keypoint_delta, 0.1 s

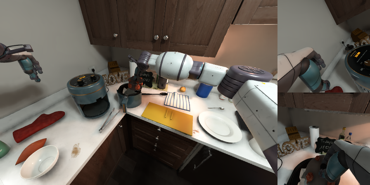R -24 364 720, -41 89 18, 42 1 91, 10, tips 21 35 153, 24 74 155, 9 56 78. L -549 217 460, -13 97 21, 51 25 -82, 49, tips 22 -23 153, 30 -93 154, 6 -93 154. Base. Head 0 36. Camera 1547, 0 59 81, 100 0 0

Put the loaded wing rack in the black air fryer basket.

R466498517504500511496500493t506529491i504472489 L500500499498498504503501496t500500500i500500500m500500500 B500500500
